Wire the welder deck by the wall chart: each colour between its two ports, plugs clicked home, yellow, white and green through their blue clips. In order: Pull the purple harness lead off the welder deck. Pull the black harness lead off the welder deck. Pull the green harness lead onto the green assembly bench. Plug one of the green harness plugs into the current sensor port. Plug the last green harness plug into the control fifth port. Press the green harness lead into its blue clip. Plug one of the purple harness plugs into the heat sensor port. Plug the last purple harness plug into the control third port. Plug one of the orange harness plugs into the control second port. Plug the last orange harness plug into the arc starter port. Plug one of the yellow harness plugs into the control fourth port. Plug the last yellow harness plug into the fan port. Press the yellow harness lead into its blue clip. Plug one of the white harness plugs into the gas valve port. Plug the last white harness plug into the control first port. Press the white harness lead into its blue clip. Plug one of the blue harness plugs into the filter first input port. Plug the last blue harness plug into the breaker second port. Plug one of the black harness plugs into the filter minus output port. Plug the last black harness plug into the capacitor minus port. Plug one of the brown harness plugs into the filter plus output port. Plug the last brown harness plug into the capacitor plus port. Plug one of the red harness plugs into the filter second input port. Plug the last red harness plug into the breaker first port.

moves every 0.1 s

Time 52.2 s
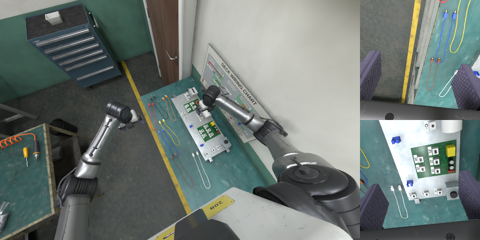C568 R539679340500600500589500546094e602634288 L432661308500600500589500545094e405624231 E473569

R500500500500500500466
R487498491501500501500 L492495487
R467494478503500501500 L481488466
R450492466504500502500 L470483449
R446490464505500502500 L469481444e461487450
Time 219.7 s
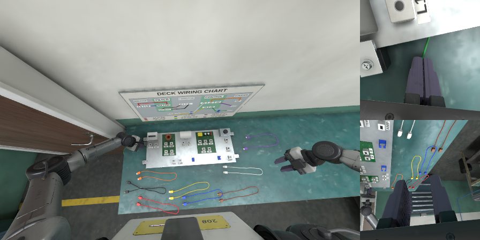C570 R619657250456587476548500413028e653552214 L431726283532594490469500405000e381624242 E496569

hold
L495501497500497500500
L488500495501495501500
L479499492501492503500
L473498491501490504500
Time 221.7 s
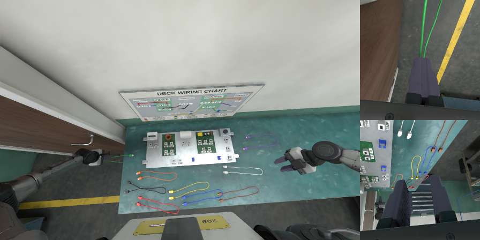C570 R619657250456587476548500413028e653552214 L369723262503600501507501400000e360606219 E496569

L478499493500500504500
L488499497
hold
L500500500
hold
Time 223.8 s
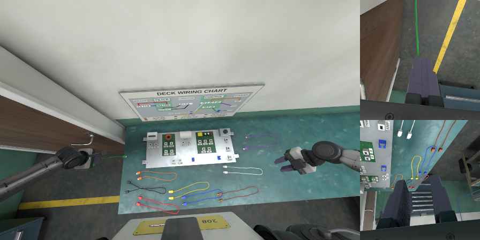C570 R619657250456587476548500413028e653552214 L380685258499600501507501400000e351581206 E496569

L519464496
L518462495
L516461495
L514462496
L512465496
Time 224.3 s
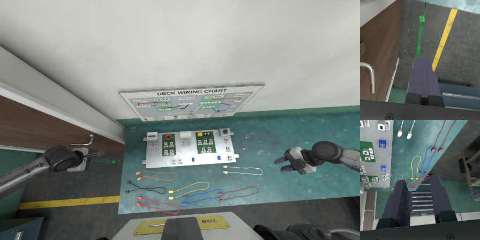C570 R619657250456587476548500413028e653552214 L390663256500600500507500400000e350572200 E496569

L510472496
L507478497
L503489498
L501496499
hold
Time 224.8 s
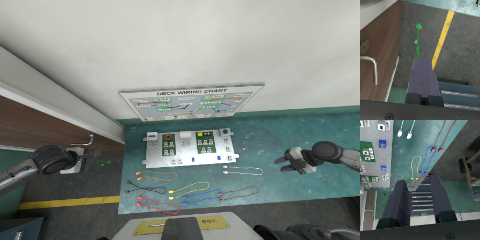C570 R619657250456587476548500413028e653552214 L393653254500600500507500400000e350568197 E496569

hold
hold
R500498500 L500498501
R500491500e500490501 L500491500e500493499
R500483500e500483501 L500483500e500485499
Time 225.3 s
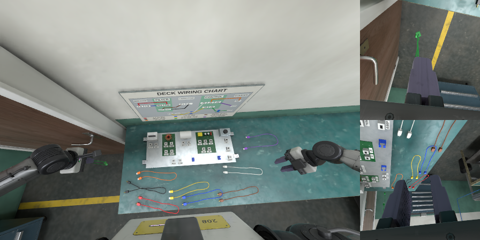C570 R619656250456587476548500413028e653550214 L394652254500600500507500400000e350567197 E496569

R501480500e500480501 L500480501e500480500
R500485500e500485501 L500485500e500484501
R500492500 Le500491500
L500497500
R500499500 L500499500
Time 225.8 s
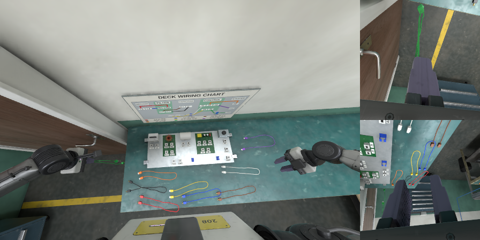C569 R618656252456587476549500413028e652550216 L392652256500600500507500400000e349567198 E496569

R500497500 L500497500
R500497500e500497500 L500497500e500496500
R500496500 L500496500e500494500
R500496500 L500496500
R500496500e500496500 L500496500e500496500
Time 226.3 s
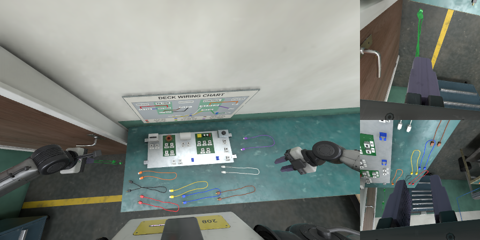C569 R619654251456587476549500413028e652548216 L393650255500600500507500400000e350565197 E496569

R500495500 L500495500e500495500
R500495500 L500494500e500494500
R500496500 L500495500e500495500
R500496500 L500496500e500495500
R500495500 L500496500
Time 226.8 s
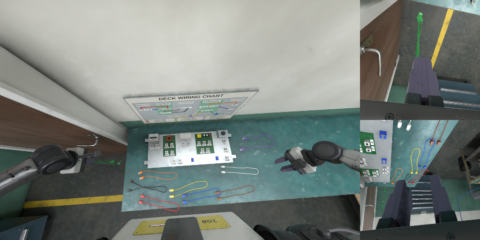C569 R620654249456587476547500412028e653549214 L394651257500600500506500400000e350566199 E496569

R500496500 L500496500
R500497500e500497500 L500497500e500497500
R500497500 L500497500
hold
L500500500
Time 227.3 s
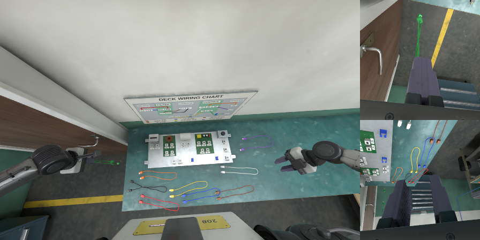C569 R620654249456587476547500412028e653549214 L394651257500600500506500400000e350566199 E496569

hold
hold
hold
hold
hold
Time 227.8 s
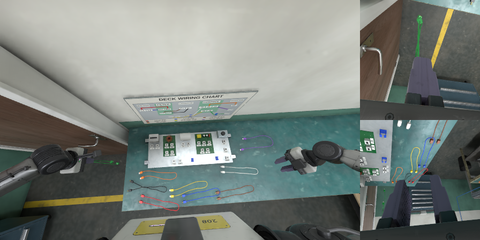C569 R620654249456587476547500412028e653548214 L394651257500600500506500400000e350566199 E496569

hold
hold
hold
hold
hold
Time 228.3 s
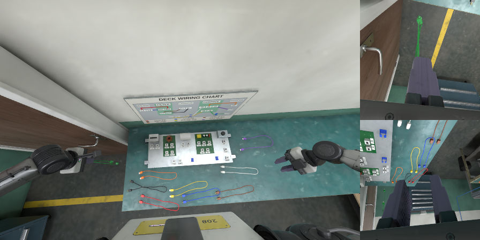C569 R620654249456587476547500412028e653548214 L394651257500600500506500400000e350566199 E496569

hold
hold
L500496497500504497500
L501492493500509493500
L501489489500514489500
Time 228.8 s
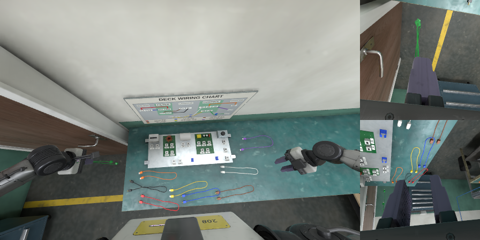C569 R620654249456587476547500412028e653548214 L394649255504600500500500400000e350564197 E496569

L502487485499518486500
L503485482498521483500
L503485480496523482500
L503486479495524482500
L503488477493524483500
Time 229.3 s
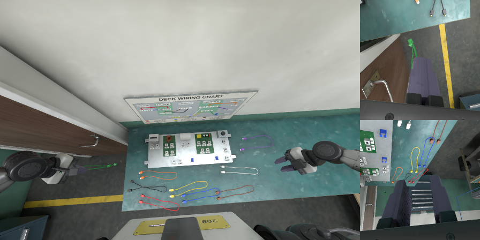C569 R620654249456587476547500412028e653548214 L395642246531594488463500407000e351555189 E496569

L504490476492524484500
L504491476490524485500e499506502
L503492477490523486500
L503493480490521488500
L502496483491517491500
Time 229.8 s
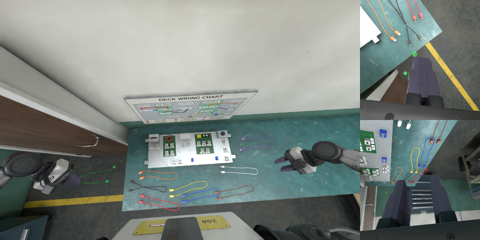C569 R620655252456587476548500412028e653549216 L397638234543580458430500429000e351558189 E496569

L502497487493512494500
L501498492496507497500
hold
hold
hold
